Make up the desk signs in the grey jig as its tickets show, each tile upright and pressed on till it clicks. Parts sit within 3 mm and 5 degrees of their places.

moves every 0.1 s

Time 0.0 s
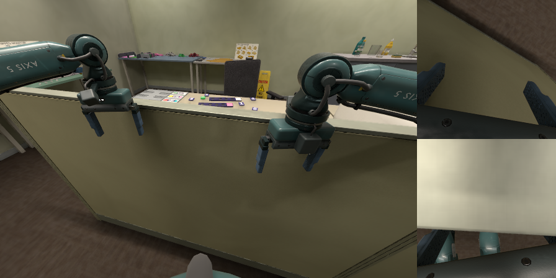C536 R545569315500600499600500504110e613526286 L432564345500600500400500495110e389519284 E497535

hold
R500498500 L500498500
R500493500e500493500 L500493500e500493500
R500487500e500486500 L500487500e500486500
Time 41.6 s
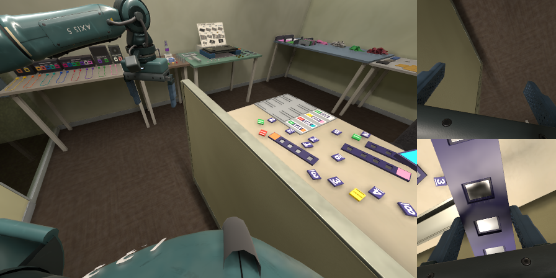C543 R629557290500600500516500401063e633533223 L465562359500600500402500522110e407517311 E513542

E562498
hold
hold
hold
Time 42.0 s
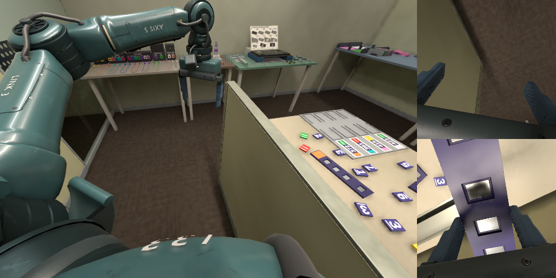C542 R639557262500600500495500400063e629533195 L492562364499600500409500541110e426517328 E524542

hold
hold
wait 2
B501501500
B502502500
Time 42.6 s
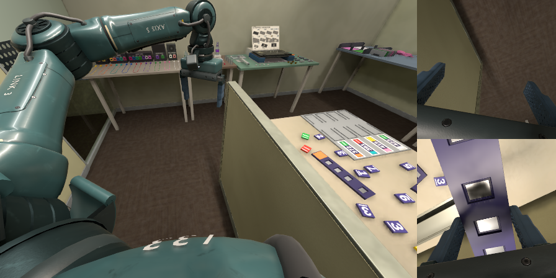C542 R639557261500600500494500400063e628533194 L493562364499600500409500542110e427517329 E525542

B504504500
B507507501
B509509501
B511511500
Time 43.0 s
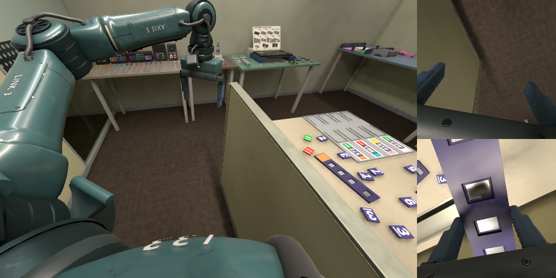C542 R639557261500600500494500400063e629533193 L493562364499600500409500542110e427517328 E525542

B512513500
B514515501
B517517501
B519519500
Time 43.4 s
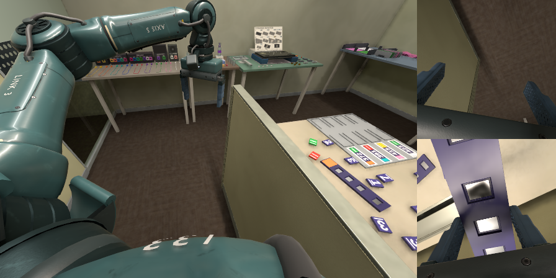C542 R639557261500600500494500400063e629533193 L493562364499600500409500542110e428517328 E525542

B520520500
B522522501
B524524501
B525526501
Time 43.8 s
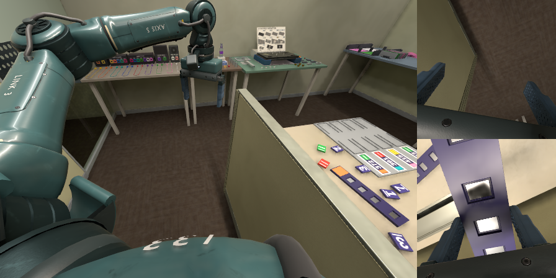C542 R639557261500600500494500400063e629533192 L493562364499600500409500542110e428517327 E525542

B527528501
B529529501
B530530501
B531532502
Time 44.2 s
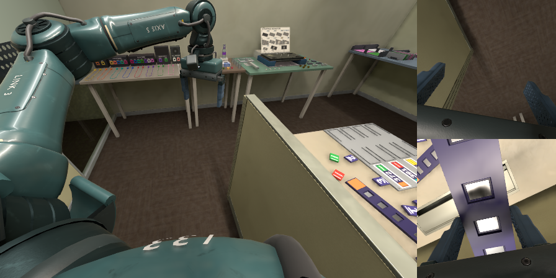C542 R639557261500600500494500400063e629533192 L493562364499600500409500542110e428517327 E525542

B532533502
B534534501
B535536501
B536537501
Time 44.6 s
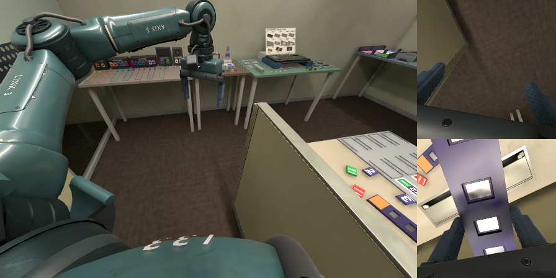C542 R639557261500600500494500400063e628533194 L493562364499600500409499542110e427517329 E525542

B536537501
B537538502
B538539502
B539539501
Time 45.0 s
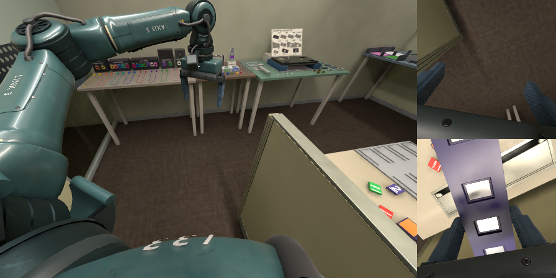C542 R639557261500600500494500400063e628533194 L493562364499600500409500542110e427517329 E525542

B539540501
B540540502
B540540502
B540540501
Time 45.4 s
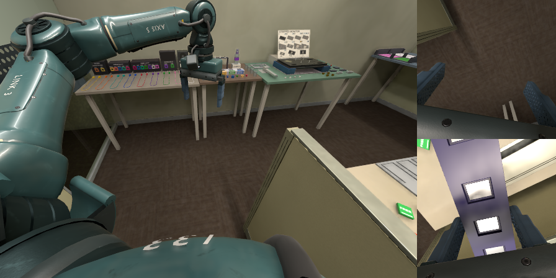C542 R639557261500600500494500400063e629533194 L493562364499600500409500542110e427517329 E525542

B540541501
B540541502
B539541502
B539540501
